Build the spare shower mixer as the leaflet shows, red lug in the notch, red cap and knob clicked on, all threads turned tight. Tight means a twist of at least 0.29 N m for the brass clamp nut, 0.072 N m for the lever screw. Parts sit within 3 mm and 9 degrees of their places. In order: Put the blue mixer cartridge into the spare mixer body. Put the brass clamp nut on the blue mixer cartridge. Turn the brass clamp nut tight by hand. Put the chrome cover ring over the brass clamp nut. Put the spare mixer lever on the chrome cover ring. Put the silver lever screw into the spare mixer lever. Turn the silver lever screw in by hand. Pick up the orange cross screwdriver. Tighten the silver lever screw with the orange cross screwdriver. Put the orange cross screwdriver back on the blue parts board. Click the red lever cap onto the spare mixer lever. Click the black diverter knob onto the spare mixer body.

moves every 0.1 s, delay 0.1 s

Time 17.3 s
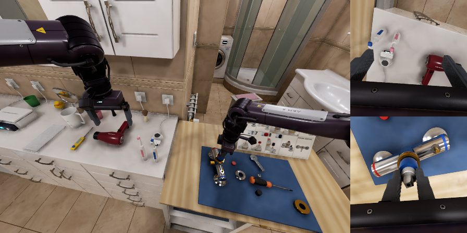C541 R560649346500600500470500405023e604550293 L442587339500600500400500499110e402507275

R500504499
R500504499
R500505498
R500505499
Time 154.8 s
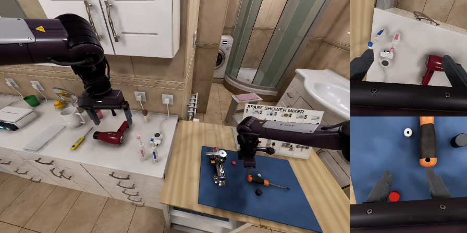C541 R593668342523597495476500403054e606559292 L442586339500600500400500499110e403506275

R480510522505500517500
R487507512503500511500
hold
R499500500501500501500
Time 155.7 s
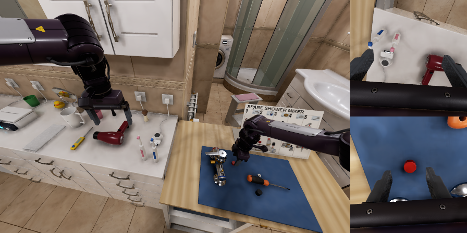C541 R586672351500600501477501403054e606562290 L442587339500600500400500499110e402507275

R499499498
hold
hold
R499509498500500500489
R499517498
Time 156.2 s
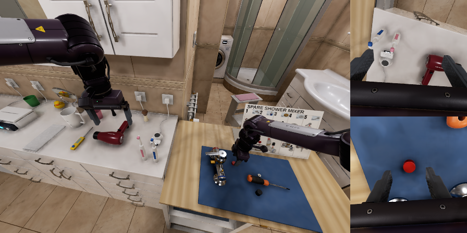C541 R586673351500600501477501403054e607562290 L442587339500600500400500499110e402507275

R500519498
R500515499
R499509498
hold
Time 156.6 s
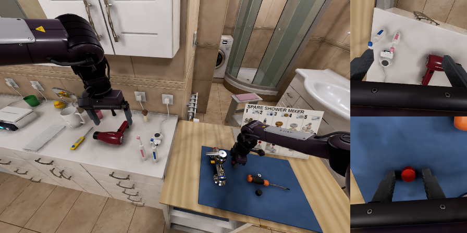C541 R585681350500600500477500403043e604567292 L442587339500600500400500499110e402507275

hold
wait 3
R500499499500500500460
R500499499500500500460
R500499499500500500460
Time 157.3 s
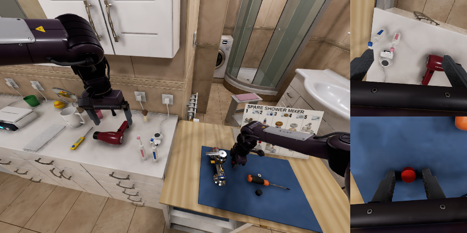C541 R586681350500600500477500403043e604567292 L442587339500600500400500499110e402507275

R499499499500500500463
hold
hold
R499492498
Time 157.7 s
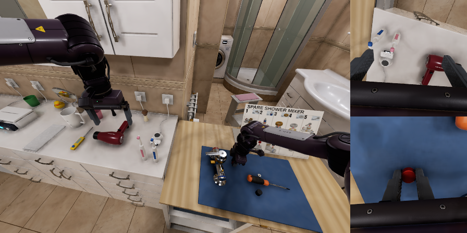C541 R585681350500600500477500403022e604567292 L442587339500600500400500499110e402507275

R497478498
R492464498
R486454496
R482448496e504475499
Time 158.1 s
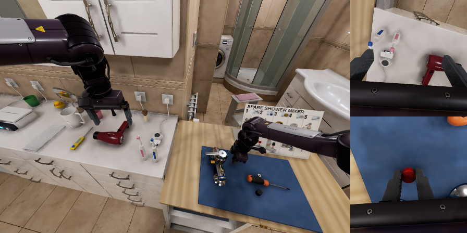C541 R583670350500600501477501403022e608561289 L442587339500600500400500499110e402507275

R481446496499500500500
R478449495
R474455495
R469467494e490481508
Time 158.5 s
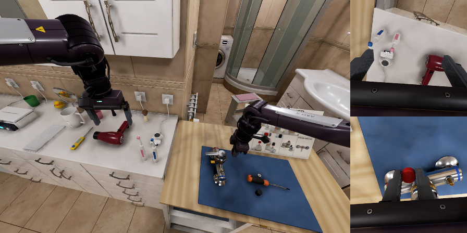C541 R574647348500600501477501403022e609551288 L442587339500600500400500499110e402507275

R463483493e483484514
R469498494
R482508496
R493509498
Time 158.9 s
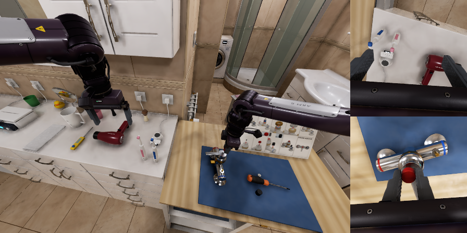C541 R562641346500600500477500403022e605547292 L442587339500600500400500499110e403507275

R499505499
hold
hold
hold
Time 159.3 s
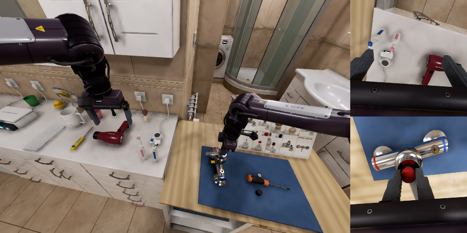C541 R560644346500600500477500403022e604548292 L442587339500600500400500499110e402507275

R500500499
R500502499
R500503498
R500504498
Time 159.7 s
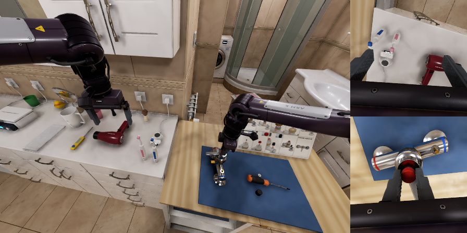C541 R560644346500600500477500403022e604548293 L442587339500600500400500499110e403507275

R500504498
R500504499
R500504499
R500504499
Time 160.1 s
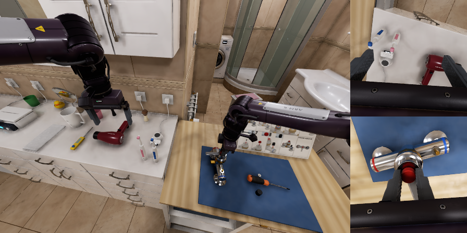C541 R560646346500600500477500403022e604549293 L442587339500600500400500499110e403507275

R500499499
hold
hold
hold
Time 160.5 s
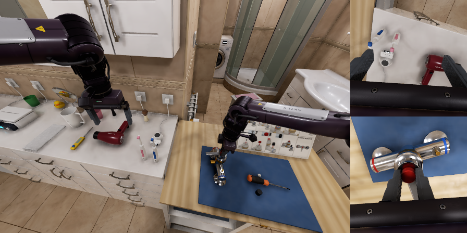C541 R560647346500600500477500403022e604550293 L442587339500600500400500499110e403507275

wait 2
R499501498
R499502498
R500504498
R500505498
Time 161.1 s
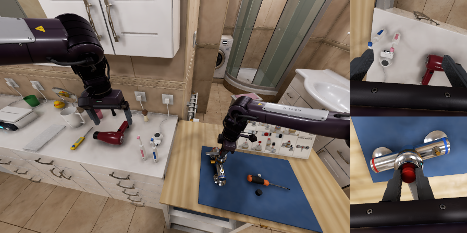C541 R560647346500600500477500403022e604550293 L442587339500600500400500499110e403507275

hold
hold
R500502498
R500501498
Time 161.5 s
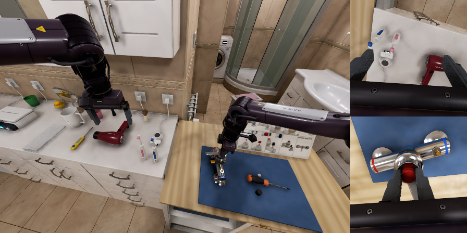C541 R560647346500600500477500403022e604550293 L442587339500600500400500499110e403507276

R499499498
R499498498
hold
hold
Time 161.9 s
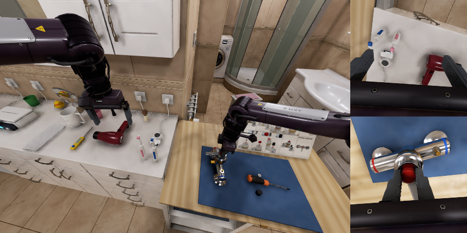C541 R560647346500600500477500403022e604550293 L442587339500600500400500499110e402507275

R499498498500499500522
hold
R499498498500500500500
hold
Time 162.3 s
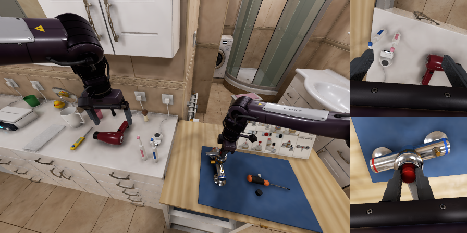C541 R560647346500600500478500403023e604550292 L442587339500600500400500499110e402507275

hold
R500499499
R501498500
R501489499500501500500
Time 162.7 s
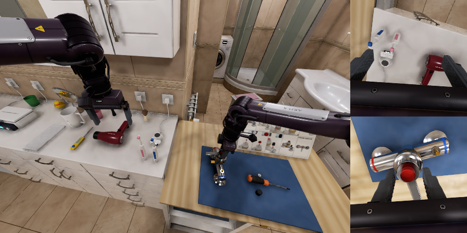C541 R560646346500600500477500403044e604550293 L442587339500600500400500499110e403507275

R504482496500503500500
R515492485500511500500
R528508475500519500500
R535519470500523500500
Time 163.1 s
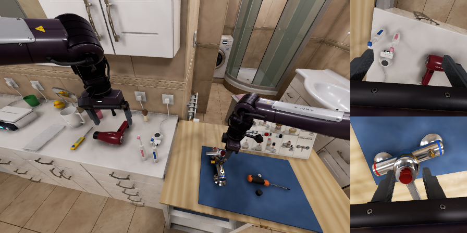C541 R567644340500600500462500408044e611550286 L442587339500600500400500499110e403507275

R537524469500525500500
R537525469500526500500
R536525469500526500500e519508469
R536525468500525500500
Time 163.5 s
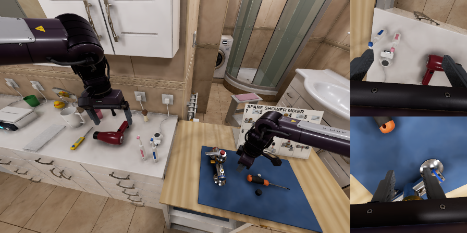C541 R581654329500600500433500426044e619554276 L442587339500600500400500499110e402507275

R535524469500525500500
R534524469500525500500
R532522472500523500500
R525516478500517499500
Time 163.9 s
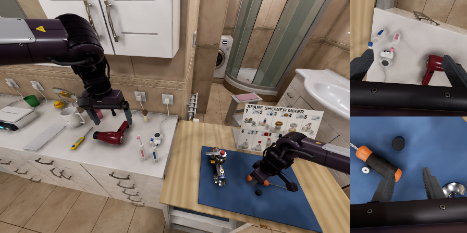C541 R597665316500600500410500457044e626558261 L442587339500600500400500499110e402507275

R517511485500512499500
R507505492500506500500
R501501497
hold
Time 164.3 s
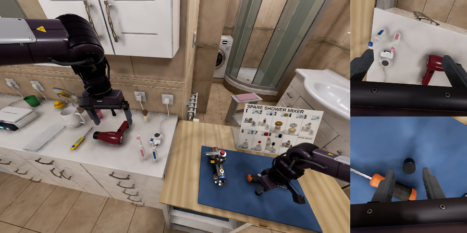C541 R603669311500600500404500471044e628559254 L442587339500600500400500499110e402507276

hold
hold
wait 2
R499498499
hold
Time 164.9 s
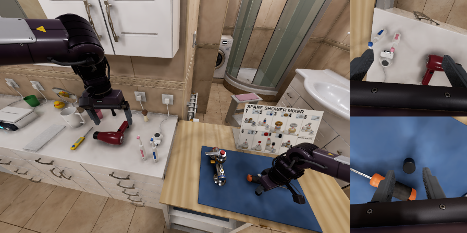C541 R603669311500600500404500471044e628559254 L442587339500600500400500499110e402507275

hold
hold
R499510499
R499521500
R499524500
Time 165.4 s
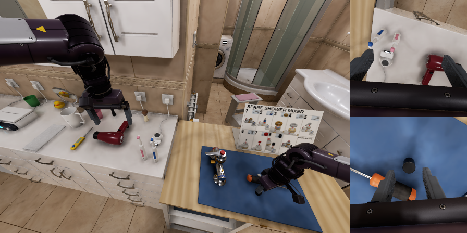C541 R603671311500600500404500471044e628559255 L442587339500600500400500499110e402507276

R499520499
R499511499
hold
hold
